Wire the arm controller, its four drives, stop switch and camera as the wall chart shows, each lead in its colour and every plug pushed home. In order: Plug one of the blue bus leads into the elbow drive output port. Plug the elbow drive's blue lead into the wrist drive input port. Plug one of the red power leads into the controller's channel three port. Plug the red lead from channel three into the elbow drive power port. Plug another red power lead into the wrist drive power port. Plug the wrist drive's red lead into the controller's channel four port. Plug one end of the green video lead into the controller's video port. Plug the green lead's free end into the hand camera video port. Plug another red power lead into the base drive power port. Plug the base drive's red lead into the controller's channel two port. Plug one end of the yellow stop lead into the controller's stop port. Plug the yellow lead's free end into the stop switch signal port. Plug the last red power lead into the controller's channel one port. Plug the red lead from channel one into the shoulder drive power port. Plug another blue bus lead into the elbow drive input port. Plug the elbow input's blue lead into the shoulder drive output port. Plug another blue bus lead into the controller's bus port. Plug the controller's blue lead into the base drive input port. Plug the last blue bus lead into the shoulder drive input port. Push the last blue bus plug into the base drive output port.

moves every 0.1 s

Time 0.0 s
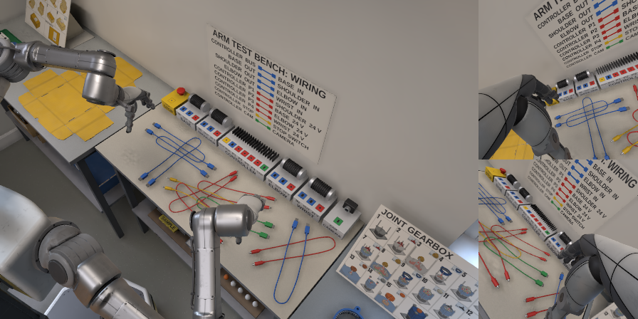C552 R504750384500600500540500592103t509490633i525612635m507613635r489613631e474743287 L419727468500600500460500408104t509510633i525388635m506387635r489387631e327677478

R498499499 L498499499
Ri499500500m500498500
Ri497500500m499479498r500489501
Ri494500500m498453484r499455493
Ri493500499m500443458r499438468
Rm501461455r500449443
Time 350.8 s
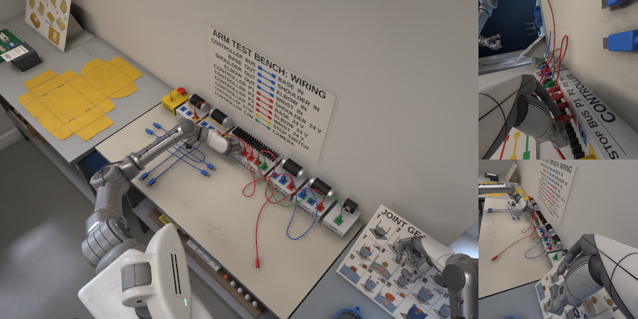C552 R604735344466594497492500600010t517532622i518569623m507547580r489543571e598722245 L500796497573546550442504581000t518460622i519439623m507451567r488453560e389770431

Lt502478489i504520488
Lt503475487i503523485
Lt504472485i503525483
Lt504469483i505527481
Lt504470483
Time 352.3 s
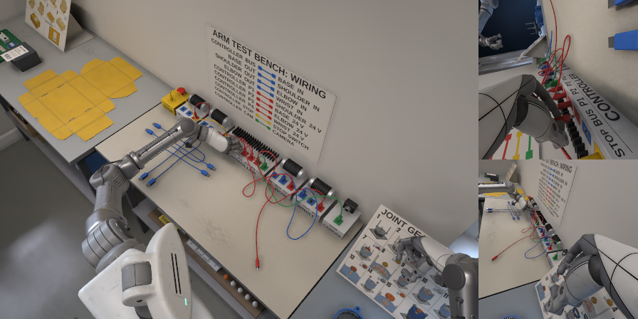C552 R604735344466594497492500600010t517532622i518569623m507547580r489543571e598722245 L500795497573546550442504581000t518460622i519438624m507451566r488453559e388769431

hold
hold
hold
L499499499500500498500
L499500499501500496500
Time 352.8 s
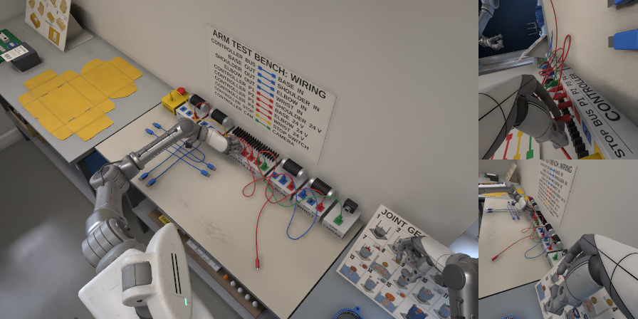C552 R604735344466594497492500600010t517532622i518569623m507547580r489543571e598722245 L500795497574544550442505581000t518460622i519438624m507450567r488453560e388770431

L499502499
L499503499500500498500
L500504499
L500504499500500500500
Lt502485493i503515492m500501501
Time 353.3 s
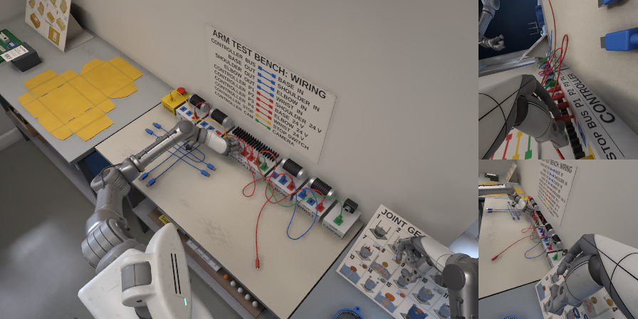C552 R604735344466594497492500600010t517532622i518569623m507547580r489543571e598722245 L500796497575542551442506581000t518460622i519438624m507451567r488453560e389772430

Lt502481491i504518490
Lt503478489i505520487
Lt503475487i505523485
Lt504471484i506526482
L500504499t504469482i506527481
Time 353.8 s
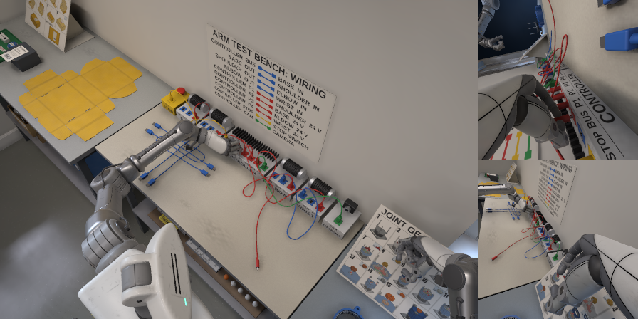C552 R604735344466594497492500600010t517532622i518569623m507547580r489543571e598722245 L500796497575542551442505581000t518460622i519439623m507451568r488453560e389772430

L500506499t504469482
L500508499t504469482
L500510499t504469482
L500510499t504469483
L499510499t504469483
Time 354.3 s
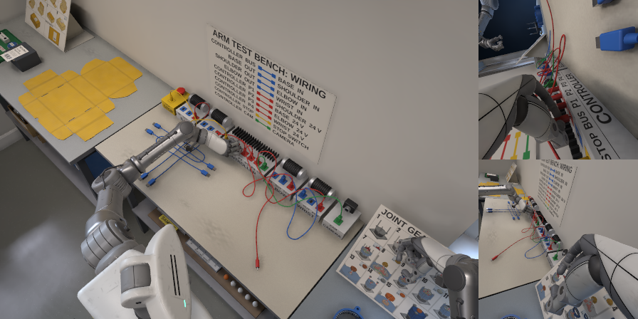C552 R604735343466594497492500600010t517532622i518569623m507547580r489543571e598722245 L500798497575542551442505581000t518460622i519439623m507451568r488453560e390773429

Lt503470483i506527480
L500506499t503470483
Lt503470483
Lt503470483
Lt503476488i505522486
L499502499500500500500t501492497i502508496
L499499499t500501500i500500501
L499498499i500499500
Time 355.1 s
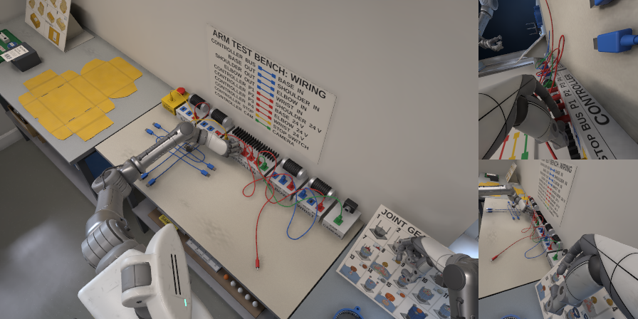C552 R604735344466594497492500600010t517532622i518569623m507547580r489543571e598722245 L500798497575542551442505581000t518461622i520438623m507451568r488453560e390774429

L499498500t500501500
L499496500i500499499
L498494499t500503500i500498500
L494491495t499506500i499495500m500501504r500502503e492494501
L489487491t499505500i499494500m500501506r500501505
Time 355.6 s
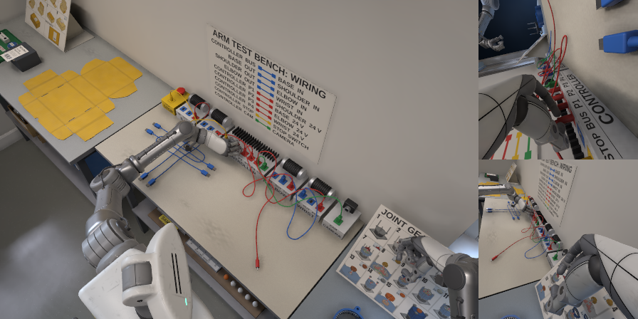C552 R604735344466594497492500600010t517532622i518569623m507547580r489543571e598722245 L499796496575542551442505581006t517465622i519434623m507452569r488453561e387772429

L484482488i499496500m500500506r501501506
L483476486500499500500i500499501m500500507r501501506
L484471485497497504500i500500501m500500506r500501505
L486469486494494508500r500502504
L489471487491492511500r500501503
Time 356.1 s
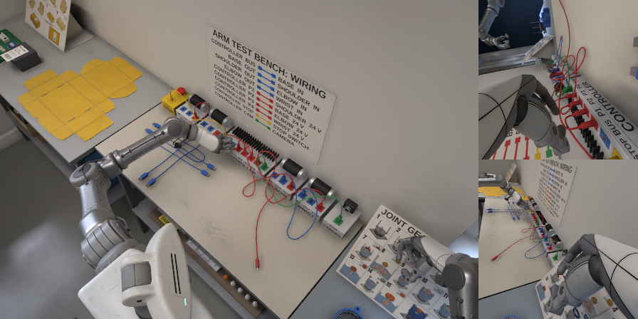C552 R604734344466594497492500600010t517532622i518569623m507547580r489543571e598722245 L490783489569549553437505578010t517468622i518430624m507453579r489456570e373761429

L490473488490491512500m500500501e485454510
L491476489489490511500
L491478490488490511500
L491479491488491511500
L491480491488491511500
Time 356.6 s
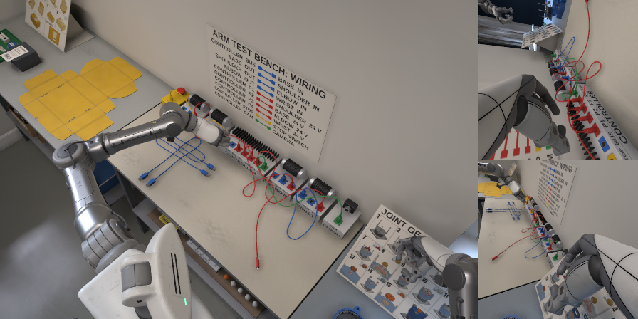C552 R604735344466594497492500600010t517532622i518569623m507547580r489543571e598722245 L484771484546573551423504564010t517468622i518430624m507453580r489456571e368739433

L491481491487490510500
L491481492487490509500
L491482492487491509500
L491482493486491509500
L491483493486490508500
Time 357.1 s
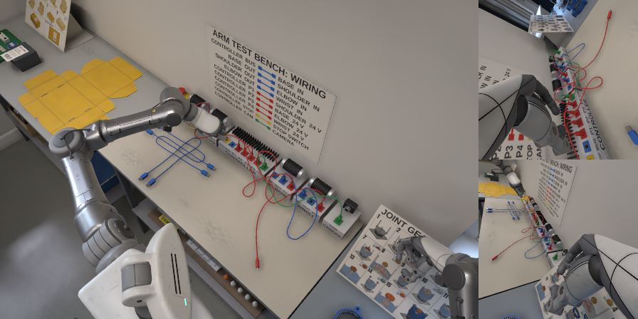C552 R604735344466594497492500600010t517532622i518569623m507547580r489543571e598722245 L479762479522591536412503548010t517468622i518430624m507453580r489456571e370727436

L491484493486490507500
L491483493485490507500
L491482493485491506500
L490483494485491505500
L489484493484490505500
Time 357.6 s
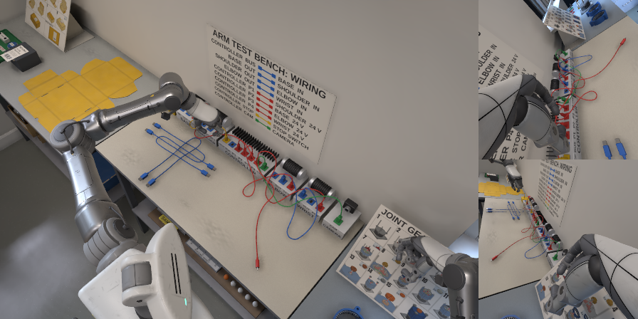C552 R604735344466594497492500600010t517532622i518569623m507547580r489543571e598722245 L473754475506599512405502530010t517468622i518430624m507453580r489456571e372721437

L489483493484490505500
L488482493485491504500
L487481492484491503500
L486481491484490503500
L485479491484490502500
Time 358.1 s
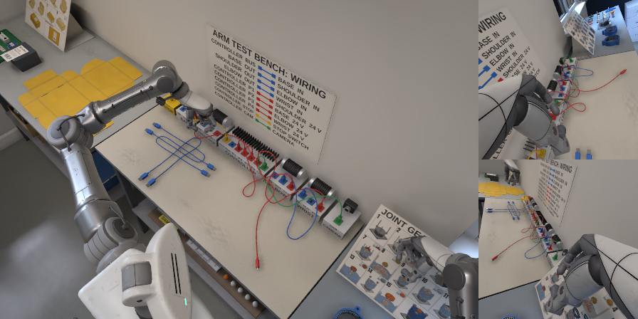C552 R604735344466594497492500600010t517532622i518569623m507547580r489543571e598722245 L466744469499598482401501511010t517468622i518430624m507453580r489456571e372716437

L484478490485491502500
L485480489489494501500
L487483490495497500500
L492489494498499500500e497491497
L497496497
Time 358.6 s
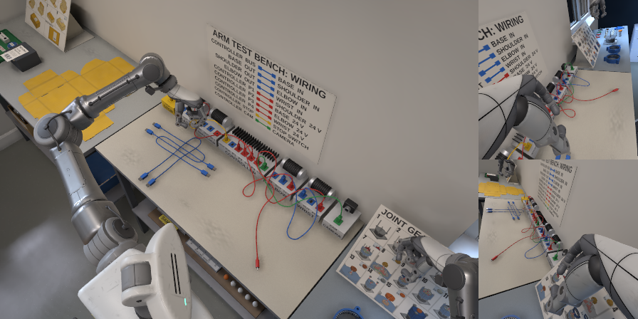C552 R604734344466594497492500600010t517532622i518569623m507547580r489543571e598722245 L460735464500594466400500500010t517468622i518430624m507453580r489456571e367709433

hold
hold
hold
hold
hold
hold
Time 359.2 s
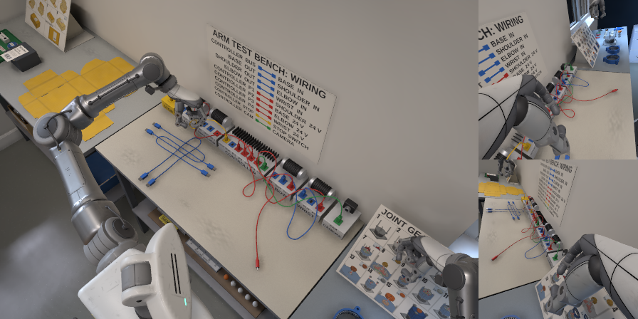C552 R604735344466594497492500600010t517532622i518569623m507547580r489543571e598722245 L460735464500594466400500501010t517468622i518430624m507453580r489456571e367709433

L499499499
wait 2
B500503500
B500512500
B500524499
B499535499
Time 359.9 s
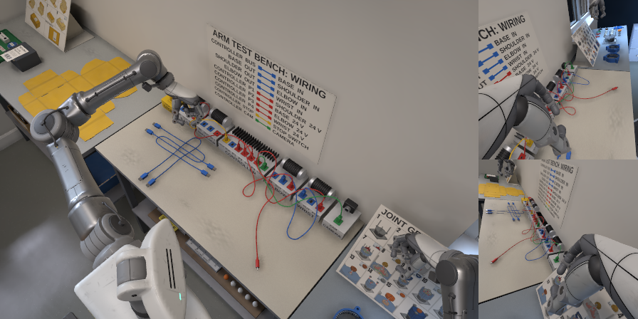C552 R599735348465594497492500600010t517532622i518569623m507547580r489543571e594722248 L455734468500594466400500501010t517468622i518430624m507453580r489456571e363708437

B499546500
B499554500
B499559499
B499562499
B499562499
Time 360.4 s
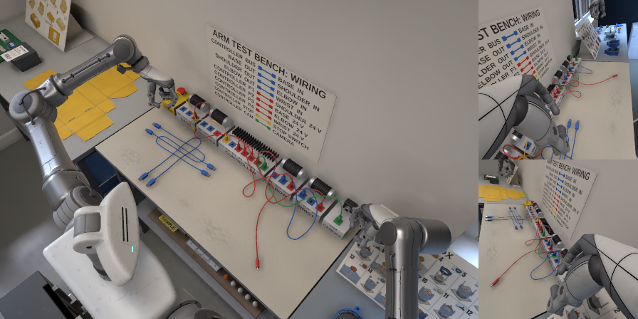C552 R575735369466594497492500600010t517532622i518569623m507547580r489543571e571722268 L431735490500594466400500501010t517468622i518430624m507453580r489456571e341708457

B499560499
B499555500
B499547500
B500537500
B500525500
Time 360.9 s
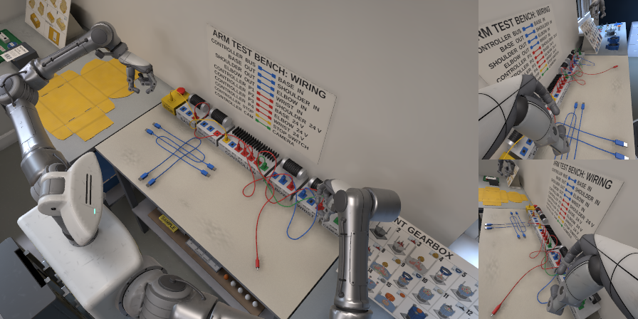C552 R555734387466594497492501600010t517532622i518569623m507547580r489543571e551722287 L412735508500594466400501501010t517468622i518430624m507453580r489456571e321708476

B500513500
L502498496
hold
hold
hold
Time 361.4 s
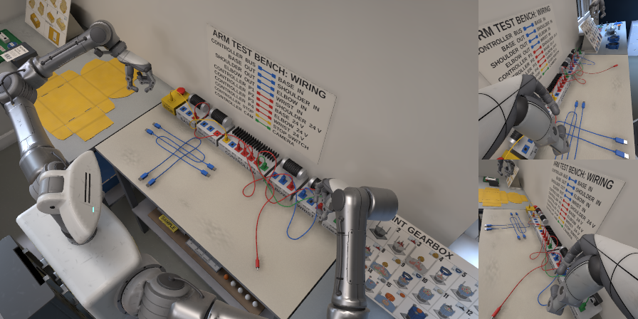C552 R555735387466594497492500600010t517532622i518569623m507547580r489543571e548722289 L411735508500594466400500501010t517468622i518430624m507453580r489456571e318708478

L498500500
R498501500500499500500
R495508502499495500500
R488519506498488499500e504504514
R480530511496481499500e506503523
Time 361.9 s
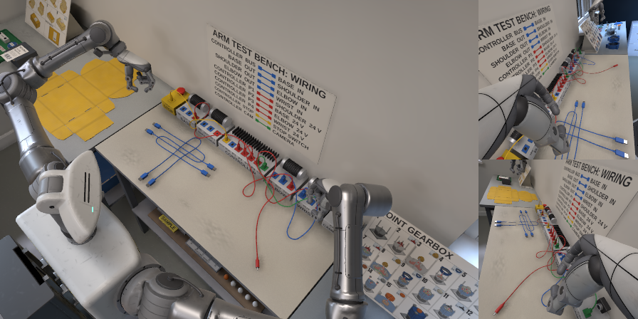C552 R551741390467594490479503598010t517532622i518569623m507547580r489543571e549723292 L411735508500594466400500501010t517468622i518430624m507453580r489456571e318709478

R472539515495474499500e507505531
R465545516495467500500e507507538
R460548513496462501500e506504543
R457549510496460502500e504503546
R458544505496460504500e502499549 Le503502502
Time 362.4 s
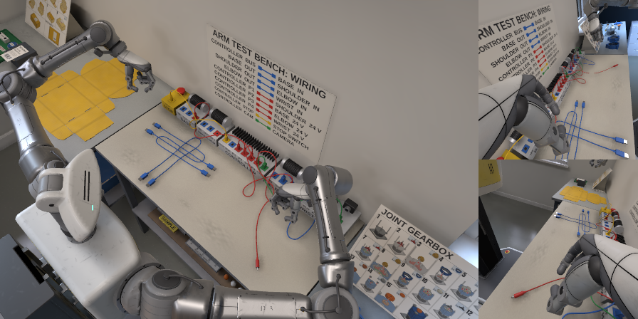C552 R531766396482591464422509562010t517532622i518569623m507547580r489543571e552726312 L411735509500594466400500501010t517468622i518430624m507453580r489456571e318708478

R461539500497461505500e500497547
R467533497497464506500e498497543
R474525494497470506500e496493540
R481520492497476505500e496493531
R488513493498483504500e496495524
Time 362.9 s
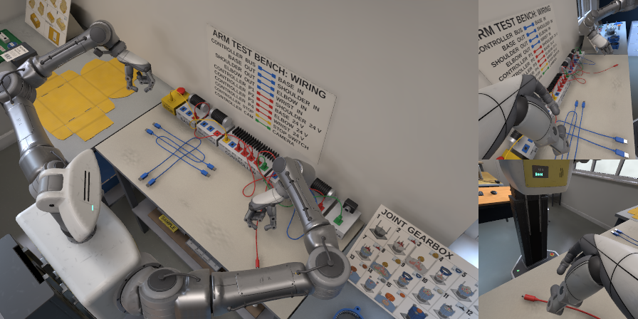C552 R517782394497588452400502508010t517532622i518569623m507547580r489543571e552722333 L411735509500594466400500501010t517468622i518430624m507453580r489456571e318708478

R494507495499491503500e498498513
R498502498499497501500
hold
hold
hold
R500507493i500501500
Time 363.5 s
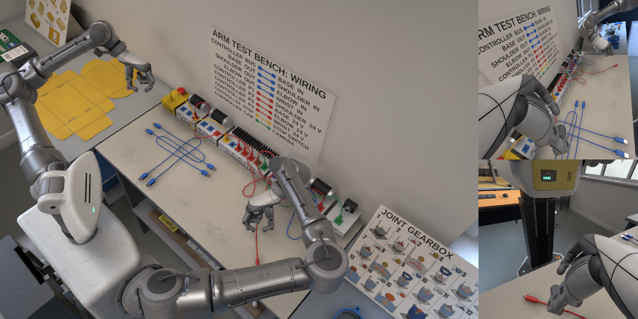C552 R516783393499587451400500503010t517532622i518569623m507547580r489543571e551722337 L411735509500594466400500501010t517468622i518430624m507453580r489456571e318709478

R500515488
R500521484501499500500
R500525482
R499531480500499500500
R499534480500499500500
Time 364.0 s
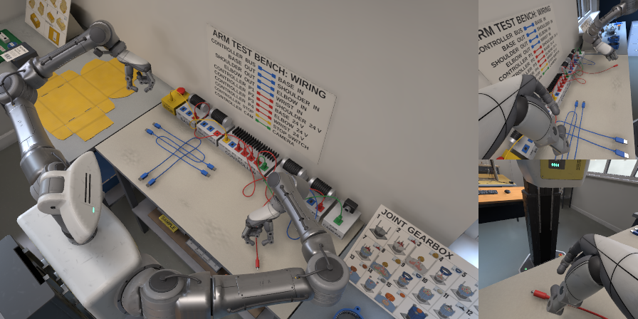C552 R516796385499587451400500502010t517532622i518570623m507547580r489543571e552728331 L411735509500594466400500501010t517468622i518430624m507453580r489456571e318709478

R500533482501499500500e500514491
R500530485501499500500
R500525489
R500521493
R499516496
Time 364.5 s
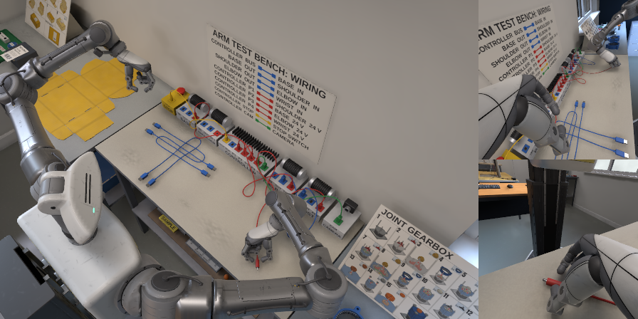C552 R516811379499587451400500501010t517532622i518570623m507547580r489543571e551736327 L411735509500594466400500501010t517468622i518430624m507453580r489456571e318709478

R499511497
R500505498
hold
hold
Rt500503500i500497500m500500499r500500499
Rt500508498i501492497m500500497r500500497
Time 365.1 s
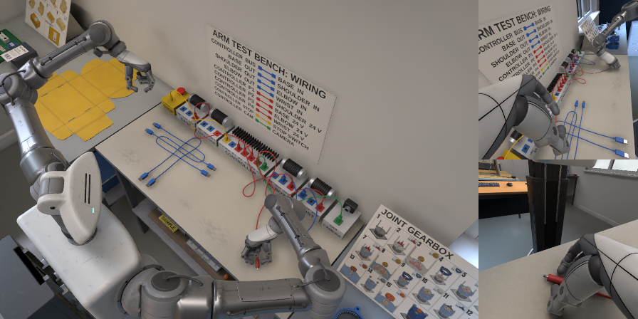C552 R516815378500587452400500501009t517532621i518569623m507547580r489543571e551738327 L411735509500594466400500501010t517468622i518430624m507453580r489456571e319709478

Rt501518494i503483492m500500496
R500499499t503527488i505475485m500500497r500500497
R500498499500499499500t502525489i504478487m500500497r500500497
Rt501520492i503482491m500500497r500500497
R500499499500500500500t501514495i502486494m500500497r500500497
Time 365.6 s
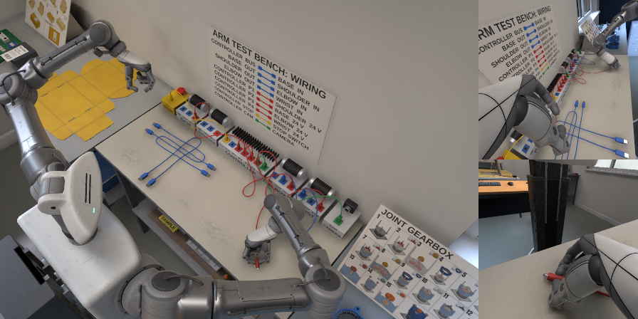C552 R516815378501587451400501500000t518540620i521562621m507547574r489543566e551738327 L411735509500594466400500501010t517468622i518430624m507453580r489456571e318709478

Rt500510497i500490496m500500497r500501497
Rt500510496m500500497r500501497
Rt501513495i501489495m500500497r500501497
Rt501513495i502488495m500500497r500501498
Rt501513496m500501498r500501499
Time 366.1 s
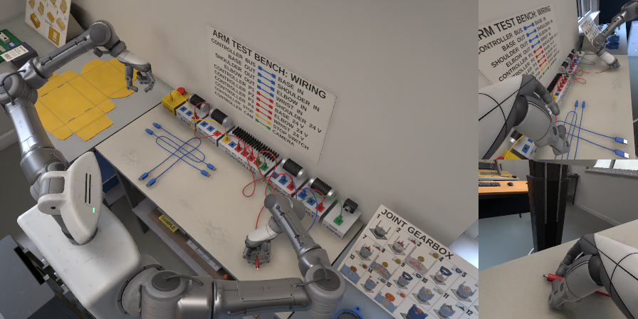C552 R516815378500587451400501500000t518540621i519562622m507548569r489545561e551738327 L411735509500594466400500501010t517468622i518430624m507453580r489456571e318709478

Rt501513496m500501498r500502499
Rt501513495
Rt501513495
Rt501513495
Rt501513495
Rt501513495
R500496498t501513495
R500489499t501513495
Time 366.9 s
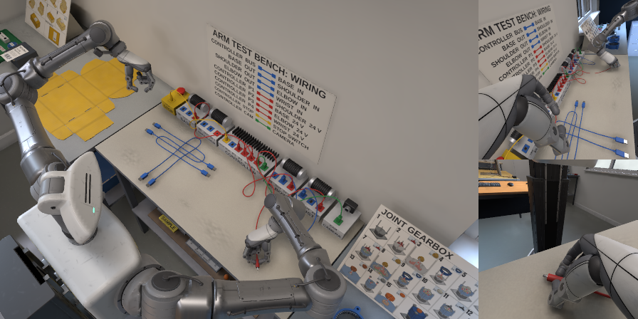C552 R516814378500587451400501500000t518540621i519562622m507549567r489547560e551737327 L411735509500594466400500501010t517468622i518430624m507453580r489456571e318709478

R499480501501500500500t501513495
R498473503501501500500t501513495
R496467508503502500500t501513495e502480501
R494461516507503500500t501514494i503486492
R491460524510505500500t501513495i503487494
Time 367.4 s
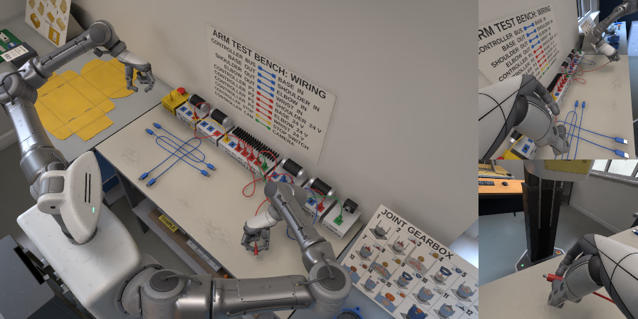C552 R514799383500590457400501503000t518540621i519562622m507549567r489547560e552728326 L411735509500594466400500501010t517468622i518430624m507453580r489456571e318709478

R488463531513506500500t501514494i503486493
R487467537514507500500t501518492i502483490
R485473541515508499500t502521490i502480488e500490510
R484478544517508498500t503524488i502478486e500492512
R483482545518508498500t503527486i503476483e498497512
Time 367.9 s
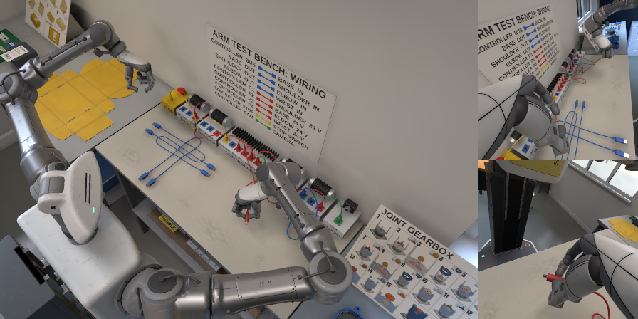C552 R506781408499599486402501517000t518540621i520561622m507549567r489547560e552721330 L411735509500594466400500501010t517468622i518430624m507453580r489456571e318709478

R482486545518508498500t504530484i506473481e498499514
R483490544518508497500t504530484
R483492543518508496500t504529484
R483494542518509495500t504529484
R483496542518509495500t503529484
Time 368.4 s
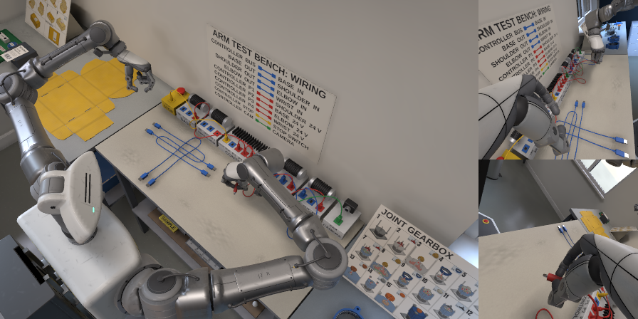C552 R497776434507598516406501533000t518541621i519561622m507549567r489547560e551721338 L411735509500594466400500501010t517468622i518430624m507453580r489456571e318709478

R483498542518508494500t503529484
R483499543518508493500t503529484
R483499543518508493500t503529484
R482500543518508493500t503529484
R481501544517508492500t503529484
